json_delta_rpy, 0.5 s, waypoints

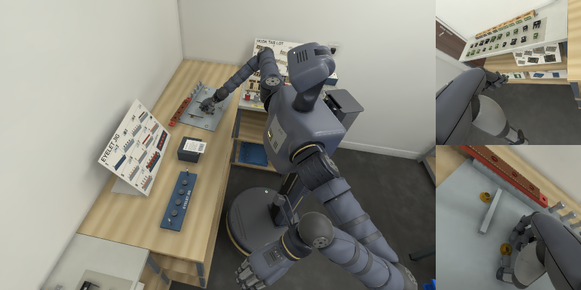R 326 -562 6, 0 0 -100, 80 -60 0, 14, tips 17 27 107, 18 68 107, 6 43 75, -10 41 66, -21 39 60. L 327 442 316, 0 0 -100, -97 -26 0, 96, tips 15 12 123, 21 -106 124, 4 -106 125, -13 -107 122, -28 -104 102. Base. Camera 475 560 990, -13 -64 -76, -98 17 2

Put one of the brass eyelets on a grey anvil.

{"right": {"position": {"x": 0.0, "y": 0.1, "z": 0.3}, "grip": 0.07, "thumb": {"thumb_x": 0.0, "thumb_y": 5.0, "thumb_z": 0.0}, "index": {"index_x": 0.0, "index_y": -5.0, "index_z": 1.0}, "middle": {"middle_x": 0.0, "middle_y": 0.0, "middle_z": 0.1}, "little": {"little_x": 0.3, "little_y": 0.0, "little_z": 0.1}}, "left": {"position": {"x": 0.1, "y": -0.6, "z": 0.0}}}
